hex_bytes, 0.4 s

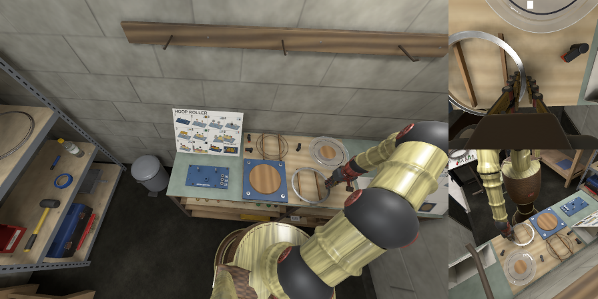R 608 1012 348, 1 100 0, 100 -1 -8, 14. Base. Camera 1811, 0 87 50, 100 0 0

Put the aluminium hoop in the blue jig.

8414B260F800800800FFC800800800
